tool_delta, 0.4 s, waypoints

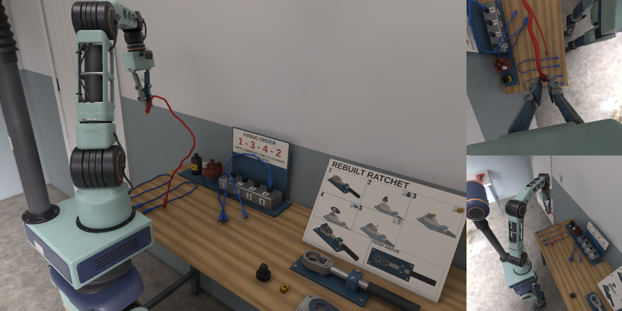R -319 321 1230, 12 99 -10, -55 -2 -83, 14. Base. Camera 737, 0 40 92, 100 -1 0

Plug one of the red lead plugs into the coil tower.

R471386589529501454486 B500500500
